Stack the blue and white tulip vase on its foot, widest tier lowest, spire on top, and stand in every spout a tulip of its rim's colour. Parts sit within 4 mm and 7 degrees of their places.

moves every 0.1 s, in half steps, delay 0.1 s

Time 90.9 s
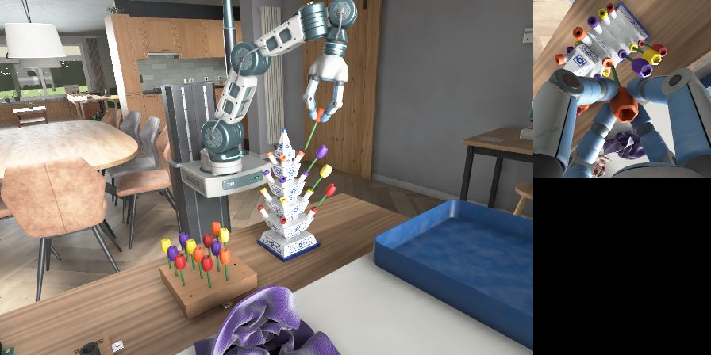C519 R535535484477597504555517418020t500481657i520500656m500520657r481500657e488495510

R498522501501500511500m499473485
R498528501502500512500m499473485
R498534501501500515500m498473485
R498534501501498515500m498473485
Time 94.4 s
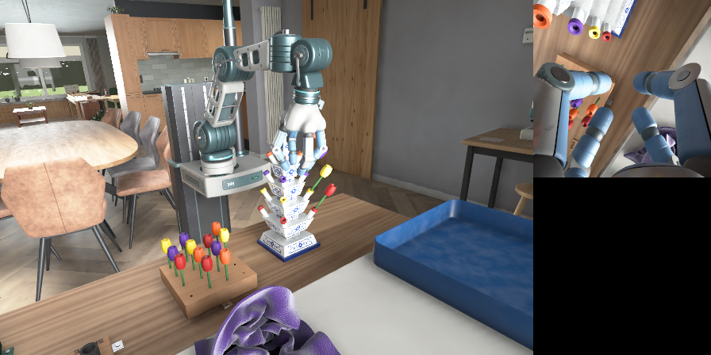C519 R512563446488598514520516403038t500471657i529500658m500529658r472500657e472500491

R413556442498522501500
R411554447498520501500
R404554451498520501500
R403554454499520503500
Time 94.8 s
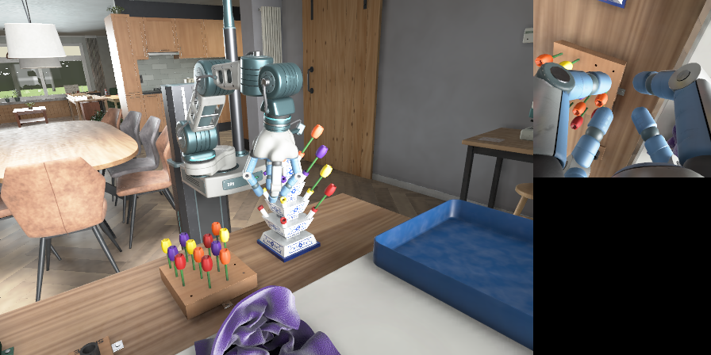C519 R496573435489598516507516402038t500471657i529500658m500529658r472500657e462507484

R400554460499520503500
R397554464497520504500
R397552468498520505500
R406558475500518504500
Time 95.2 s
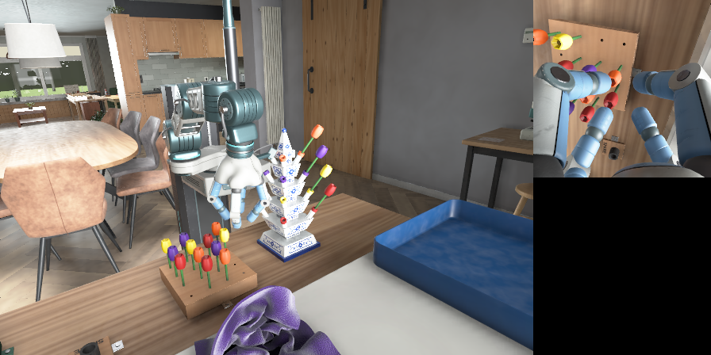C519 R473585426489598516490515402038t500471657i529500658m500529658r472500657e444526477

R422566480499514503500
R444576489499508503500
R468580499
R487578505500502500500t500504500i495500500m500495500r504500500
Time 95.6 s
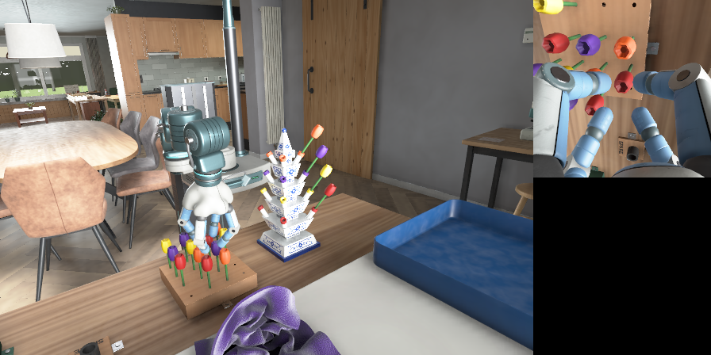C519 R458600422488598517482515403038t500471657i529500658m500529658r472500657e436541475

R497568506
R498548505t500504500i495500500m500495500r504500500
R499524503t500504500i495500500m500495500r505500500
Rt500504500i495500500m500495500
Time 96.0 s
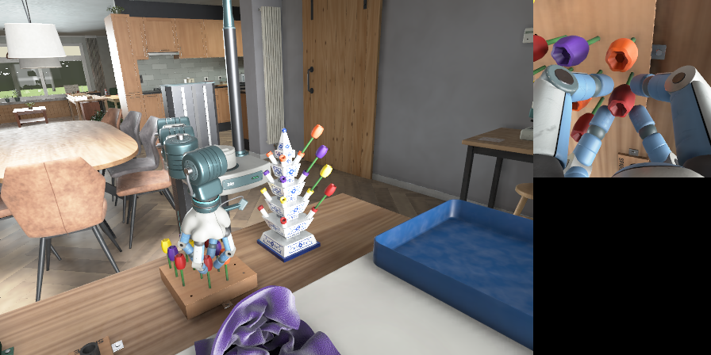C519 R457612423488598517481515403029t500476657i524500658m500524658r476500657e435550476

Rt500504500i495500500m500495500r505500500
Rt500499500i498500499m500498499r501500500
R500498500t500505497i489500495m500489495r510500495
R500494500t500512494i480500489m500480489r520500490
R500486500t500517491i473500484m500474484r526500484
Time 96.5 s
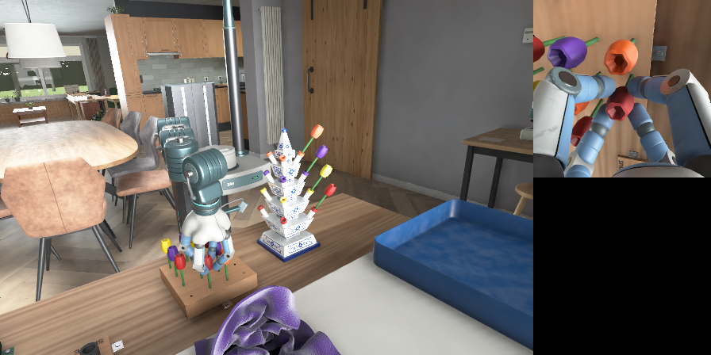C519 R457612423488598517481515403022t500478657i520500657m500520657r479500657e435550476

R500474500r525500485
R500462500m500475485
R500438500
R505418497
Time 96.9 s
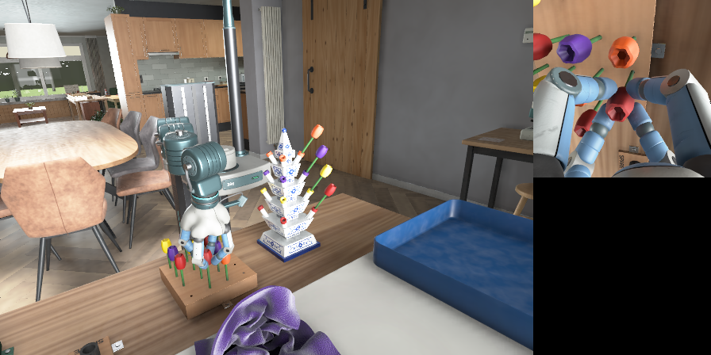C519 R457606423489598517481515403020t500480656i519500657m500519657r480500657e435542476

R526418484502492499500
R553434468505484497500
R578450464511476494500
R591458475514472493500
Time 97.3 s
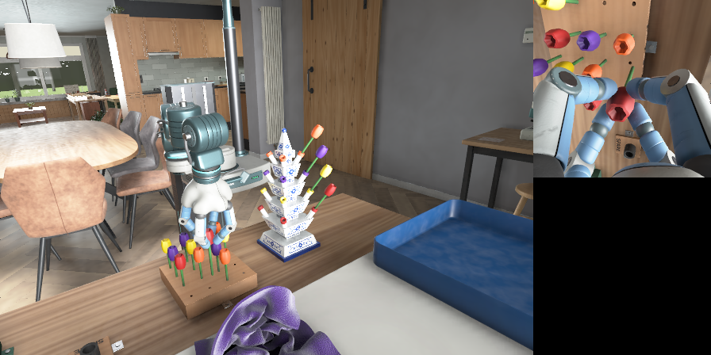C519 R464591419489598519488517402020t500480656i519500657m500519657r480500657e445527471

R590464504518472491500
R586470530522474491500e609462506
R579476556524476490500e588494508
R571484571527476491500e559508510
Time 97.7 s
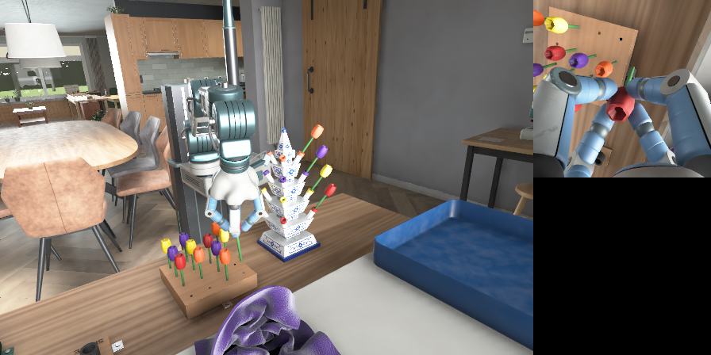C519 R482583421492595531508531405020t500480656i519500657m500519657r480500657e467519470

R560486579528478490500
R563484582530478489500
R563486582530480489500
R560490579528480490500
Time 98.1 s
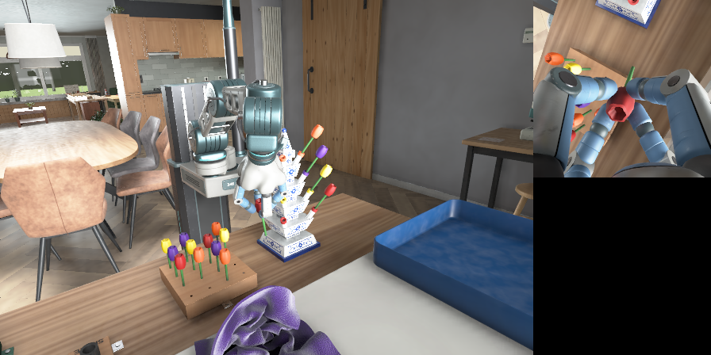C519 R495580438493588548526548416020t500480656i519500657m500519657r480500657e476519473

R545502564521486493500
R529516546513492495500
R511516526
hold
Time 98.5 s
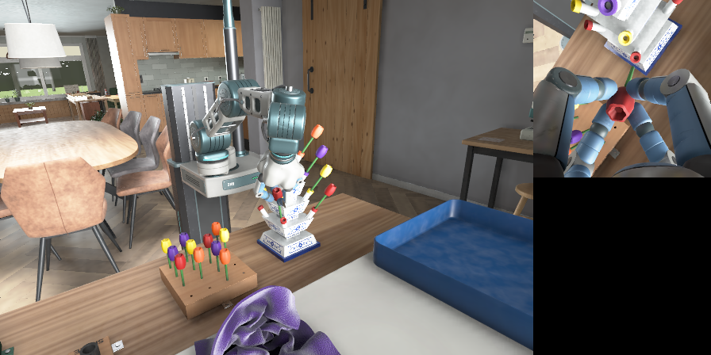C519 R503581450493581558536556426020t500480656i519500657m500519657r480500657e481520475

hold
hold
R503508505
R504518512502498499500
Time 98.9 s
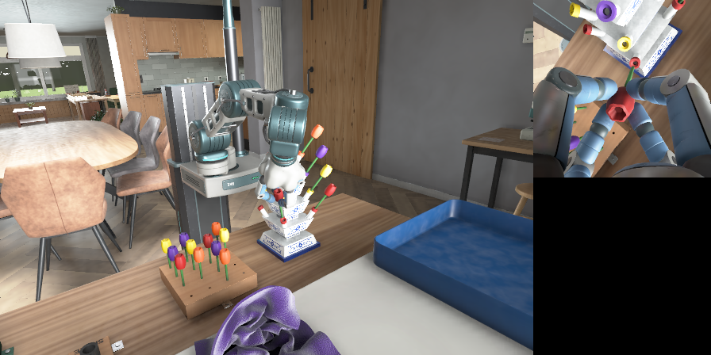C519 R503581451493581558535557426020t500480656i519500657m500519657r480500657e481520475

R505528518
R503532519502500499500t500514493
R503534519502502499500
R502532517
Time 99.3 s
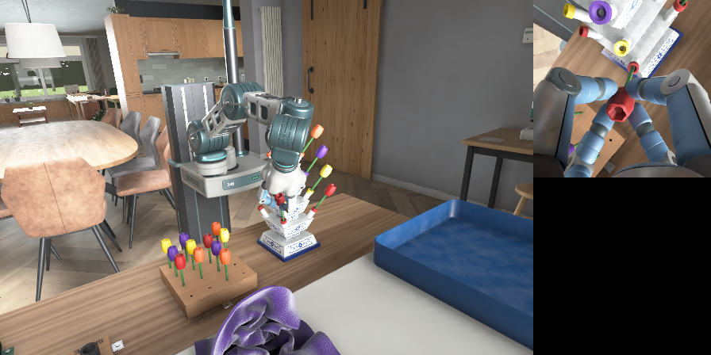C519 R504587454493580559536557426020t500480656i519500657m500519657r480500657e483523476

R501520511
hold
hold
hold
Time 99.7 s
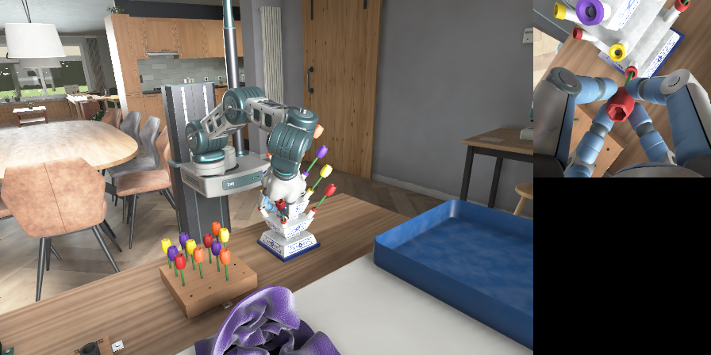C519 R504591456494580560536557427020t500480656i519500657m500519657r480500657e483524476

Rt500507497i486500494m500487494r513500494
Rt500499500i501500500m500499500r501500500
Rt500498500i502500500m500502500r498500500
Rt500496500i504500500m500504500r496500500
Rt500495500i507500499m500507499r494500499
Rt500495501i506500500m500507500r494500500
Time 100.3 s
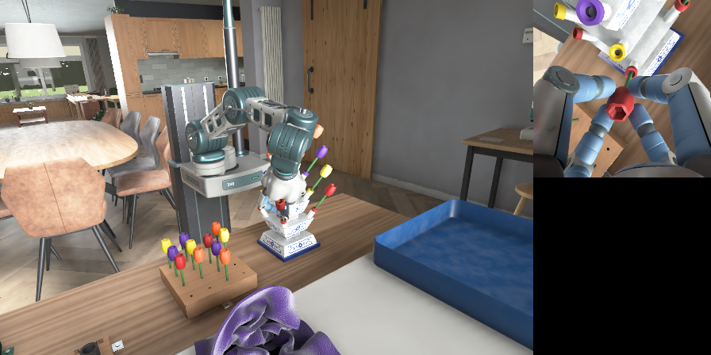C519 R504590456494580560536557427028t500476656i523500657m500523657r477500657e483524476

Rt500497501
hold
hold
R499498498
R499490494496498502500
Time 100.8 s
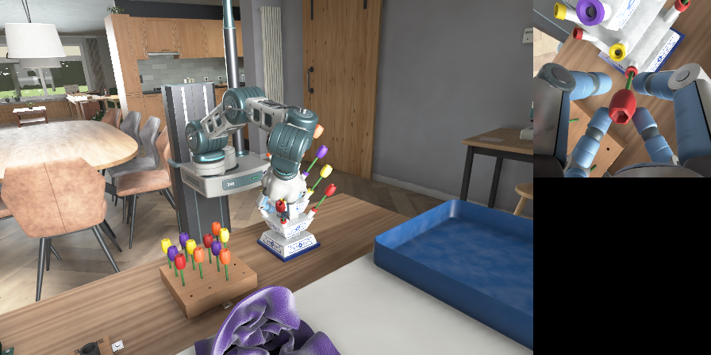C519 R504590456494580560536558427037t500472657i528500657m500529657r472500657e483524476

R500478487488496504500
R500464479479492507500
R500450470469490510500
R499448469467490511500
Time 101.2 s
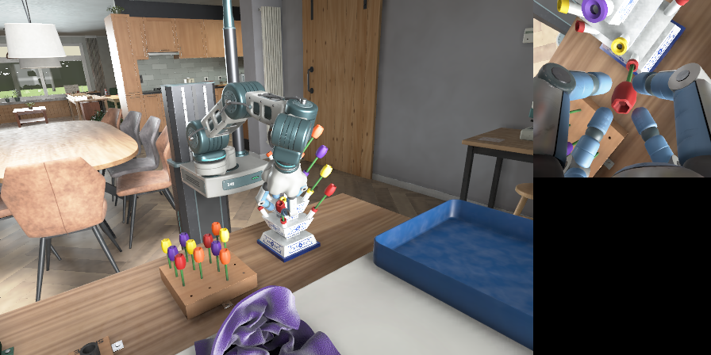C519 R504585452489585551537551422037t500472657i528500657m500529657r472500657e483516480

R499458476472494508500
R499470480480496506500
R499474480482496505500e463470515
R492478484481498503500e442480510
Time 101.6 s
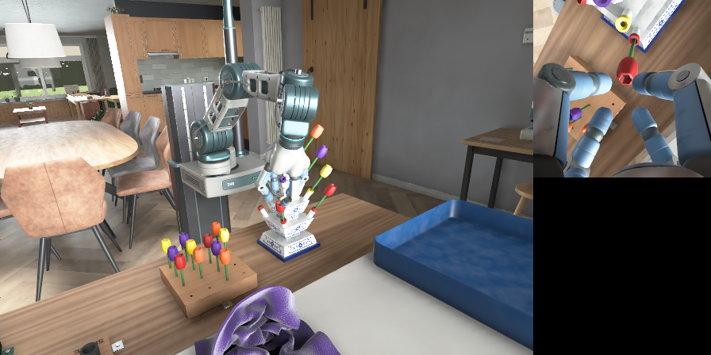C519 R504577447482592534538539416037t500472657i528500657m500529657r472500657e479506485

R466492486476510497500e427470520
R444508489473522492500e421458535
R434522494475528486500
R431532507478530484500
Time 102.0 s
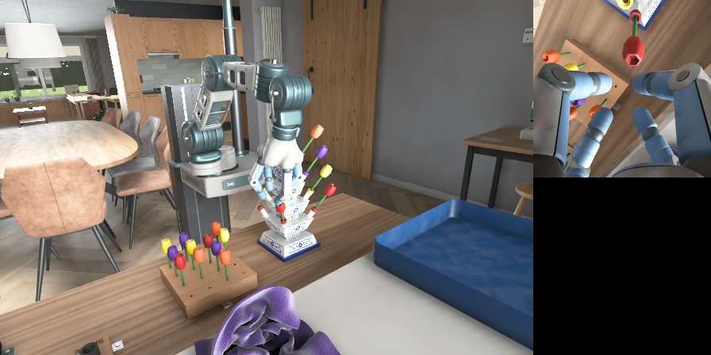C519 R497577444486597519531522408038t500472657i528500657m500529657r472500657e463499491

R426536518480532483500
R425536526480532483500
R425532533480532483500
R423532538478532484500
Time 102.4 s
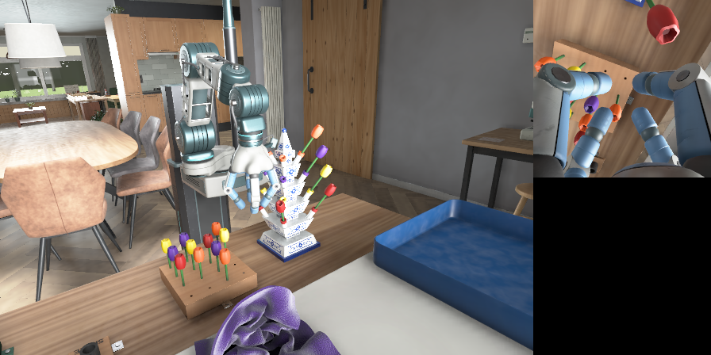C519 R482585448500600505511505401038t500472657i528500657m500529657r472500657e446491503

R422530545479532486500
R426534548479530486500
R436548542482526487500
R451564535486520491500
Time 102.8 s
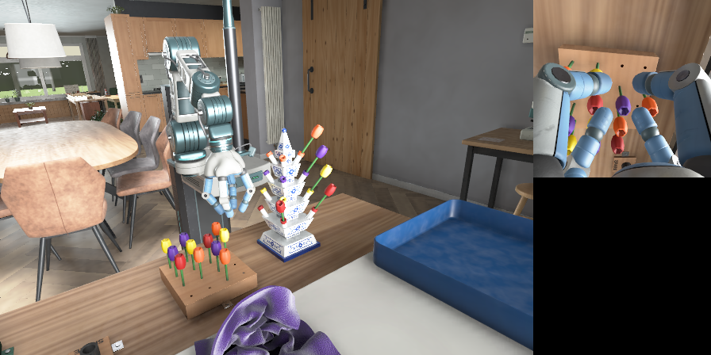C519 R467592456510599488488490401038t500472657i528500657m500529657r472500657e432487518

R475576517493510495500
R494576501497504499500t500504500i495500500m500495500r504500500
R502568495e522518448
R504552495t500504500i495500500m500495500r504500500
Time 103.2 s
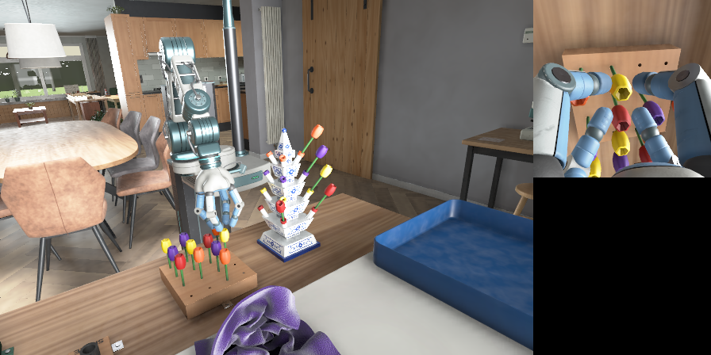C519 R463607459512598483481485403033t500474657i526500657m500527657r473500657e434489511

R502526499t500504500i495500500m500495500r504500500
R500508500t500504500i495500500m500495500r504500500
R500500500t500504500i495500500m500495500r504500500
Rt500501499i498500499m500498499r501500499
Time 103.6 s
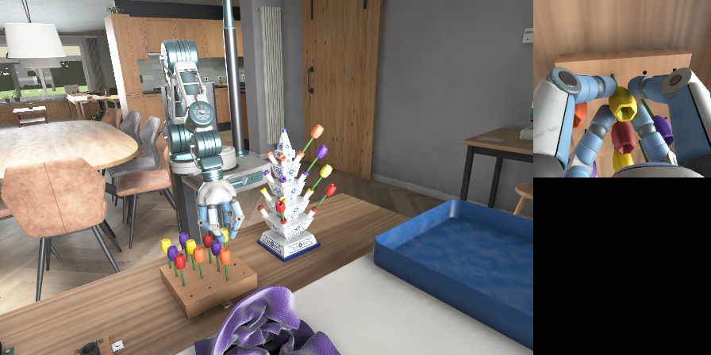C519 R463612459512598483481485403024t500478657i521500658m500522658r477500657e435491509

Rt500507496i488500494m500488494r511500495
R500496500t500513493i479500488m500478488r521500489
R500488500t500517491i474500484m500474484r526500485
R500474500t500516492i475500485m500475485r525500486
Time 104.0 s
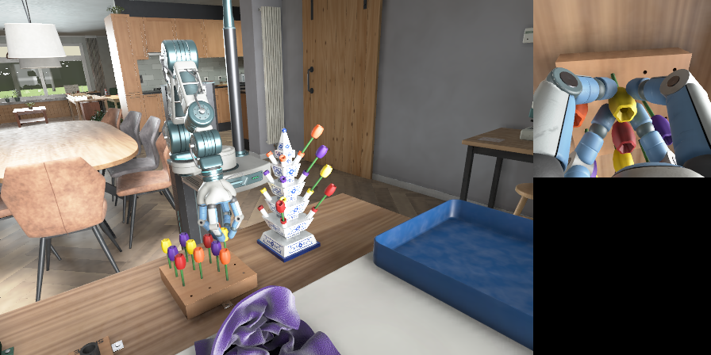C519 R463611459511598483481485403020t500480656i519500657m500520657r479500656e435490509

R502462499
R502438499
R502416499
R514408497503504510500
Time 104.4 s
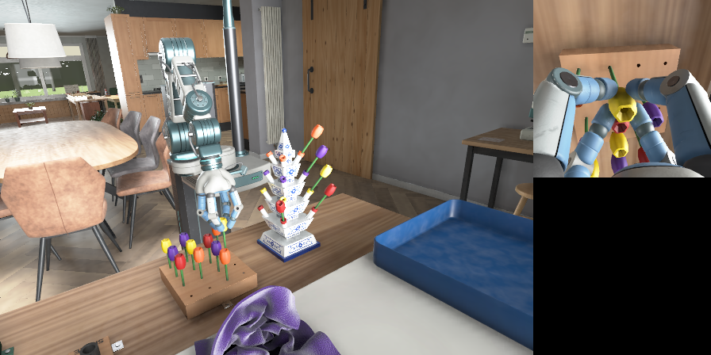C519 R463602458512598483481485403020t500480656i519500656m500519657r479500656e432489515

R533418494509508525500
R551430489512512532500
R557438488514514535500
R558442490517518532500
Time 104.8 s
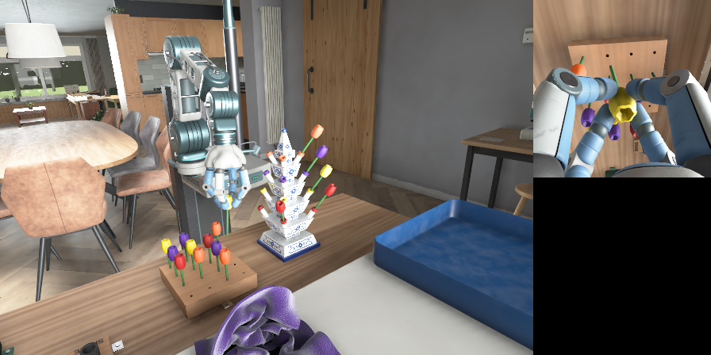C519 R471584457492599490476488404020t500480656i519500656m500519657r479500656e440487517

R562444490521522527500
R564448489524526519500
R564452489524528512500
R553464490522526504500
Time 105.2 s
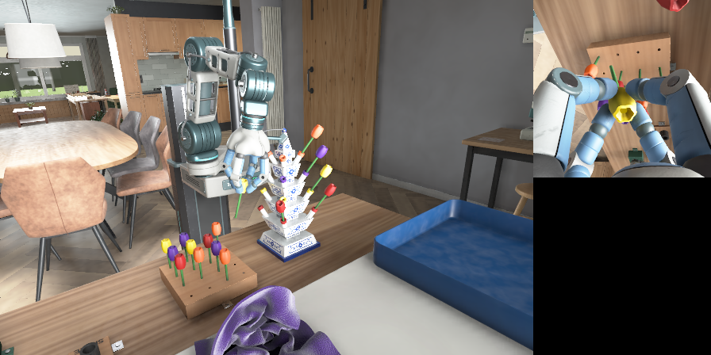C519 R483572455478597508461499408020t500480656i519500656m500519657r479500656e458491506

R544476493517522498500
R532482492513518495500e507526467
R529482491512516493500e482546457
R531482490514520488500
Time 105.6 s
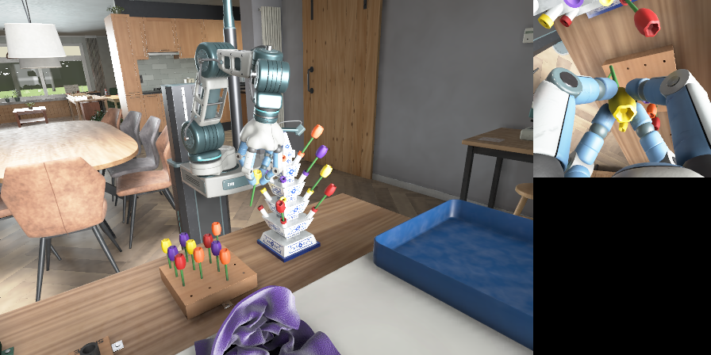C519 R491568454483596521449510415020t500480656i519500656m500519657r479500656e462497498

R537480492516524483500
R546482494516524474500
R548486493515524472500
R536500499512520476500
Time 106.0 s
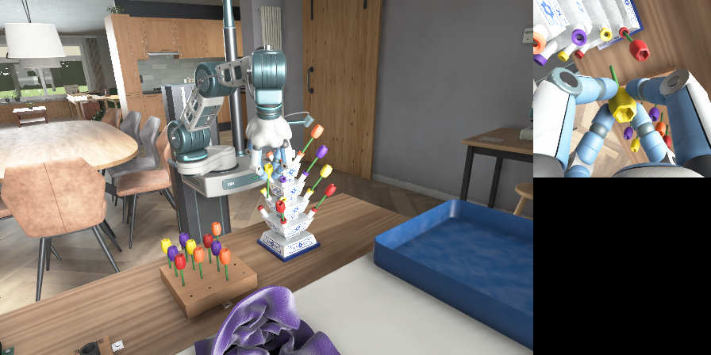C519 R500564453502595532438527426020t500480656i519500656m500519657r479500656e464510489

R525516509507514483500
R515518510
R505508506501502497500
hold
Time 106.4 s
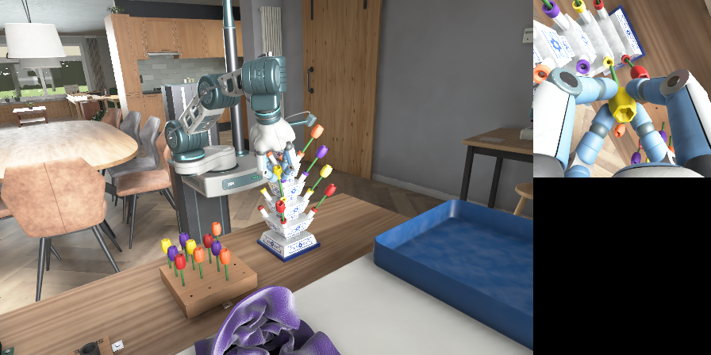C519 R504566454511593535436534431020t500480656i519500656m500519657r479500656e465515488

hold
hold
R501506506
R502516512502500499500
R503526519503500501500
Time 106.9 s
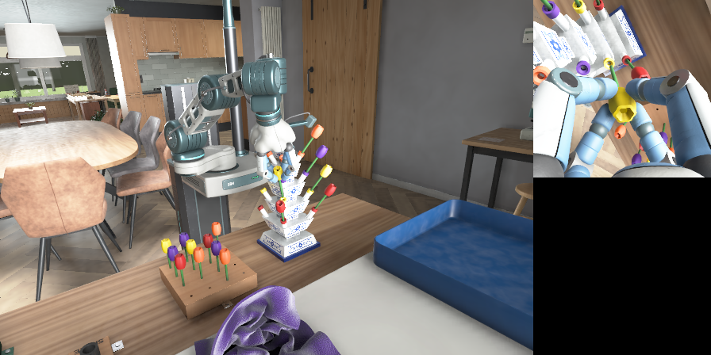C519 R504568455512593535436534431020t500480656i519500656m500519657r479500656e465516488

R503532519503500501500
R505536518503500501500
R504532516
R501520511
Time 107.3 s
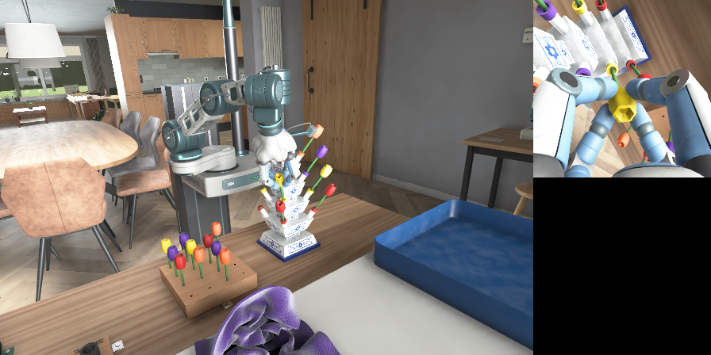C519 R505575459511592537436535432020t500480656i519500656m500519657r479500656e466521489

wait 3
Rt500508497i487500494m500487494r513500494
Rt500500501i499500500m500499500r500500501
R499498498t500498500i502500500m500502500r498500500
Rt500496499i504500499m500504499r496500499
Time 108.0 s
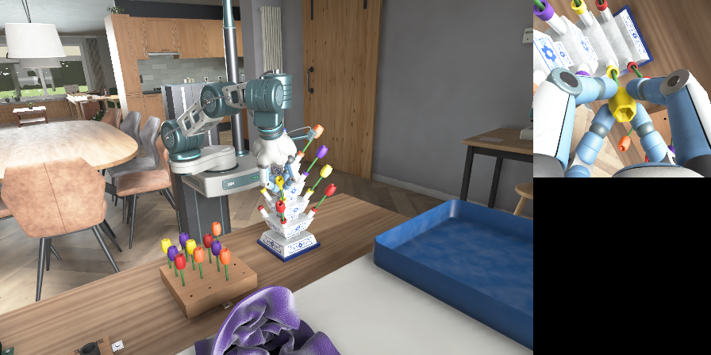C519 R505575460511592537436535432023t500479657i520500657m500521657r478500657e466521490

Rt500494499i507500499m500506499r495500499
Rt500494500i507500500m500506500r494500500
Rt500497501i505500501r497500501
Rt500499501
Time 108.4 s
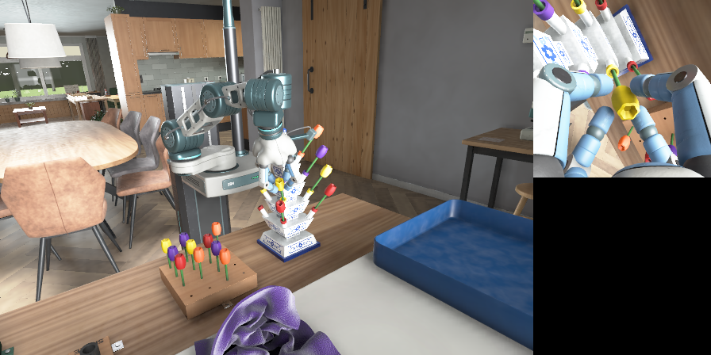C519 R504575459511592537436535432035t500472656i527500657m500527657r472500657e466521490

hold
R500498500
R499486494497498504500
R498464483490498507500
R492444472482494514500
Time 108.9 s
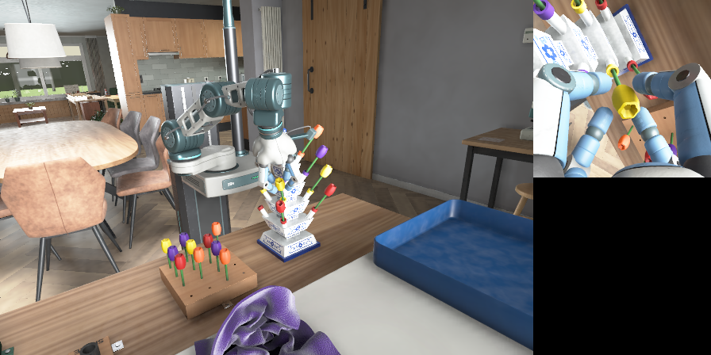C519 R504573458509593536436533431037t500472657i528500657m500528657r472500657e466518490

R481430460476490519500
R467456463475484517500
R448512478481476510500t500499500
R429560490487470505500
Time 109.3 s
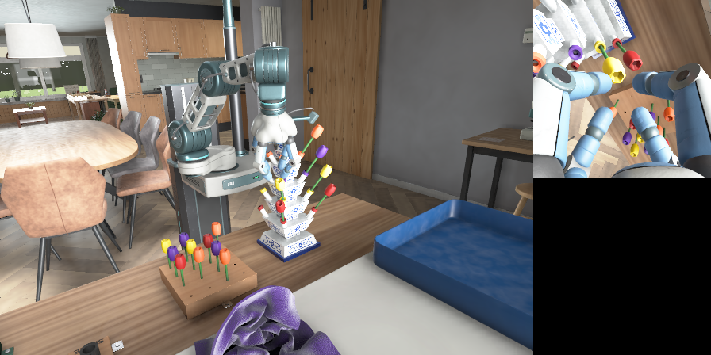C519 R499564451496598521440515421037t500472657i528500657m500528657r472500657e463505494

R419580493487466505500
R420578490483466507500
R420568486479468511500e450530542
R419560479477470512500
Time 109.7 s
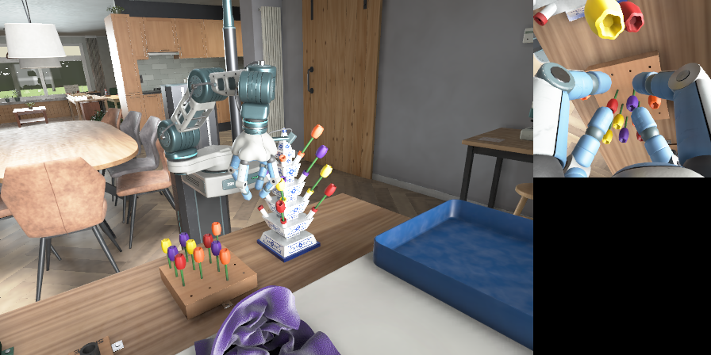C519 R483579449488599509460504409038t500471657i528500657m500528657r472500657e453514500

R418556478475472513500
R426560480477474512500
R437572483481480512500
R454580486486486507500
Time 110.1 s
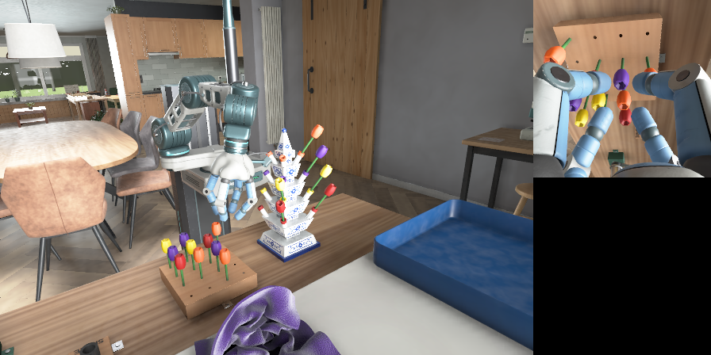C519 R466592444479597490479486403038t500471657i528500657m500528657r472500657e445518509

R473582487
R486574491t500504500i496500500m500496500r505500500
R492564493
R495544498t500504500i495500500m500496500r505500500e499528498
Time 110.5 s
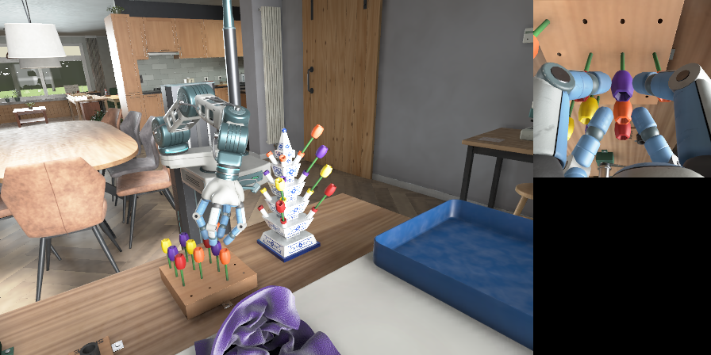C519 R461608441477596485484481403034t500473657i526500657m500526657r474500657e444525509

R497520499t500504500i495500500m500496500r505500500
Rt500504500i495500500m500496500r505500500
R500500500500498500500t500504500i495500500m500496500r505500500
Rt500504500i501500500m500501500r500500499
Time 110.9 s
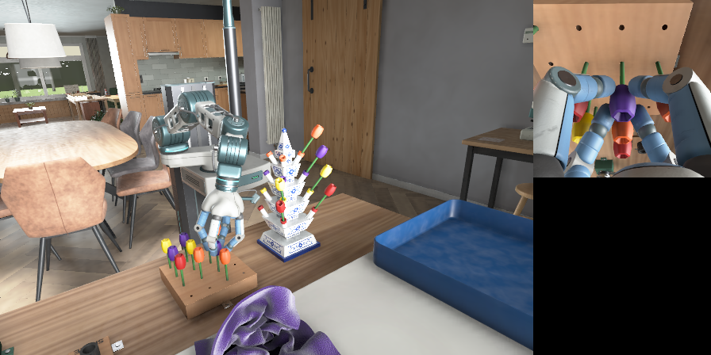C519 R461612441478596485484481403025t500478657i522500658m500522657r479500658e444527510

Rt500503499i494500497m500495498r506500497
Rt500509495i483500491m500484492r517500491
R500494500t500514492i474500486m500475487r526500486
R500484500t500516491i473500484m500474485r527500484
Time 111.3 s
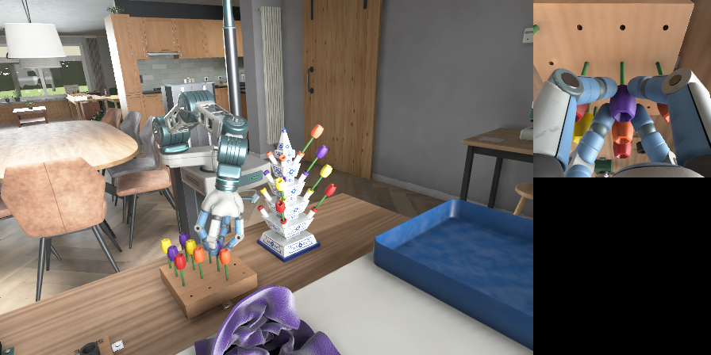C519 R460612441478596485484481403021t500480657i521500657m500521657r480500657e443527510

R500470500t500515492
R500454500i474500485
R502428499
R507408501503500501500
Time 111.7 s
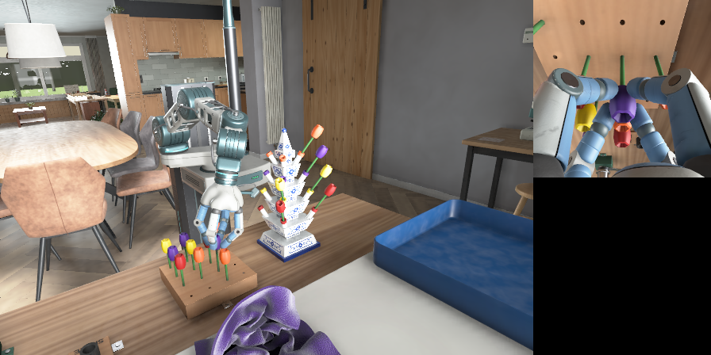C519 R460605441478596484484481403020t500481656i520500657m500520657r481500657e443522510

R530404509512496498500
R556408516521492493500
R574414520527488491500
R577416523529486491500
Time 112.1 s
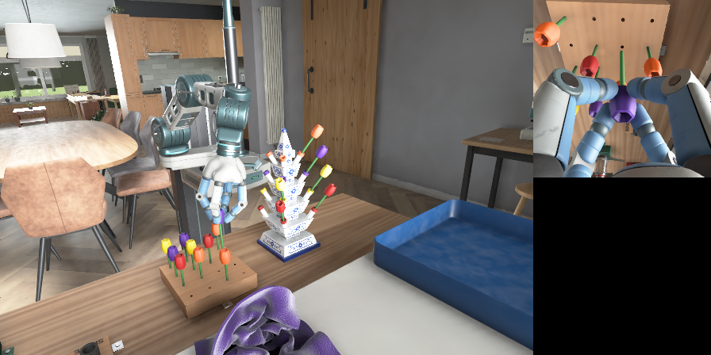C519 R468585443482598493488490401020t500481656i520500657m500520657r481500657e446512505

R580418523529486491500
R582418522529488491500
R577422523529488491500
R576426524528488492500
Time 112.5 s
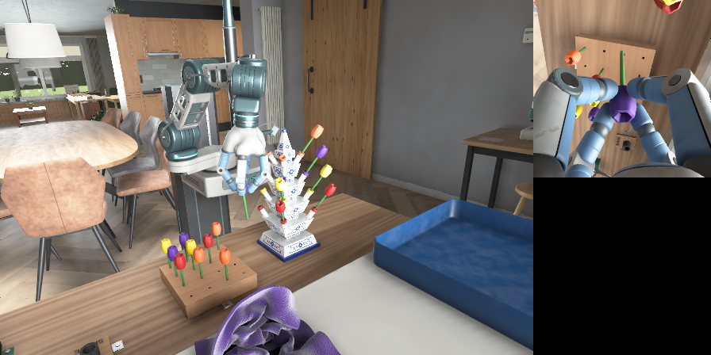C519 R484568448489599511497511401020t500481656i520500657m500520657r481500657e457500498

R574428524528488492500
R577424525527488491500e554502478
R562444524523490492500e543518475
R543476525518492495500
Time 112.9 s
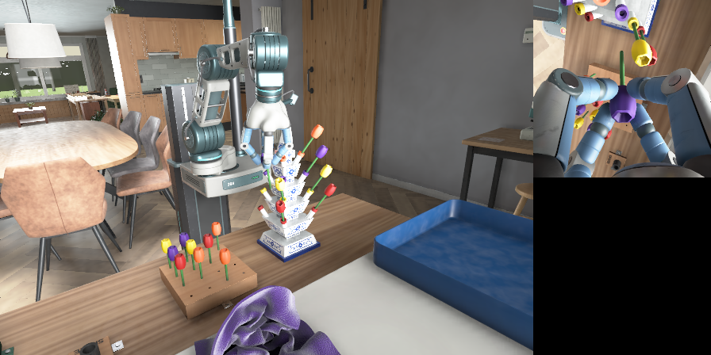C519 R500552454493595529507530405020t500481656i520500657m500520657r481500657e468498494

R525496518510496497500
R512502510
hold
R499502498502500499500
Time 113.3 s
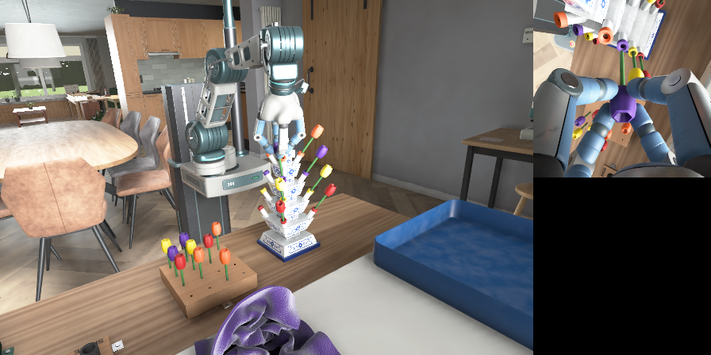C519 R504551458493594535510535407020t500481656i520500657m500520657r481500657e471499494

hold
Ri474501485r526501485
R501500502
R503508505
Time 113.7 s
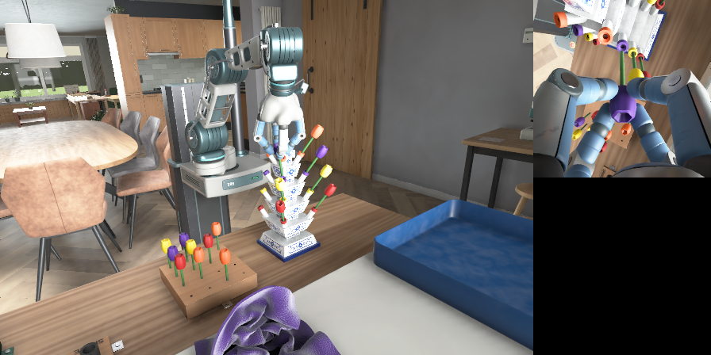C519 R504551457494593535510536407020t500481656i520500657m500520657r481500657e471499493

R504518512499502498500
R502528517
R501532520
R501534520499500498500
